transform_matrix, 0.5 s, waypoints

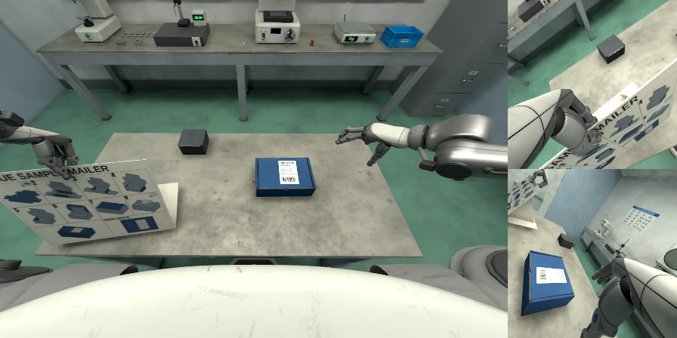R 490 -340 235, 18 17 -97, 67 70 25, 104, tips 9 -10 133, 26 112 135, 7 113 135, -11 44 71. L 377 515 279, -49 -4 -87, -86 -8 50, 0, tips 17 -42 133, 24 -55 135, 7 -55 134, -11 -53 131. Base. Head 0 56. Camera 124 0 676, 56 0 -83, 0 -100 0
right matrix: -0.724 0.667 0.177 0.490 0.690 0.703 0.171 -0.340 -0.010 0.246 -0.969 0.235; gripper: 0.104; thumb: 0.009 -0.010 0.133; index: 0.026 0.112 0.135; middle: 0.007 0.113 0.135; ring: -0.011 0.044 0.071
left matrix: 0.092 -0.865 -0.494 0.377 -0.996 -0.081 -0.044 0.515 -0.002 0.496 -0.868 0.279; gripper: 0.000; thumb: 0.017 -0.042 0.133; index: 0.024 -0.055 0.135; middle: 0.007 -0.055 0.134; ring: -0.011 -0.053 0.131
base: 0.000 0.000 0.000
head: 0.001 0.978

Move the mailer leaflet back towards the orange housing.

right matrix: -0.724 0.669 0.170 0.490 0.690 0.703 0.172 -0.340 -0.004 0.242 -0.970 0.235; thumb: 0.009 -0.011 0.133
left matrix: 0.029 -0.865 -0.501 0.385 -1.000 -0.025 -0.015 0.507 0.001 0.501 -0.865 0.254; thumb: 0.018 -0.082 0.110; index: 0.020 -0.032 0.122; middle: 0.006 -0.046 0.130; ring: -0.012 -0.050 0.129
